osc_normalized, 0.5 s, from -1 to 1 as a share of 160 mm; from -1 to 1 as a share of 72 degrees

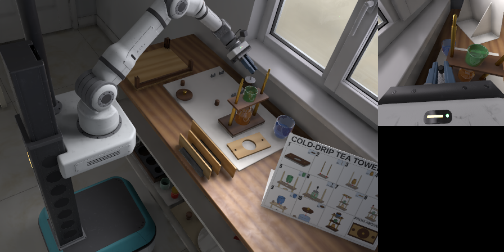R 748 -55 988, 31 -81 -50, -93 -36 0, 12. Base. Camera -242 -906 1884, 44 54 -71, 84 -53 11

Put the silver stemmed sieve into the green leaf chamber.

[-0.324, -0.406, 0.327, 0.001, -0.002, 0.056, 1.00, 0.000, 0.000, 0.000]
